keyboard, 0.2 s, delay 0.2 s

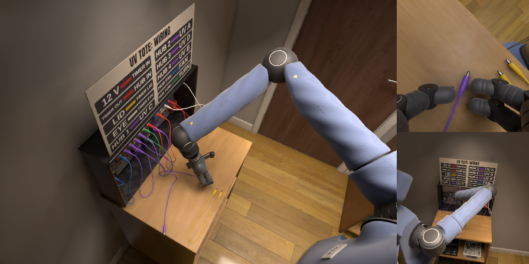R 115 1109 583, 38 93 -2, 23 -11 -97, 19, tips 0 -21 159, 15 20 160, -15 20 160. Base. Camera 1132, 5 79 61, 100 -7 0

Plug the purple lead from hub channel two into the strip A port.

> f5 x1
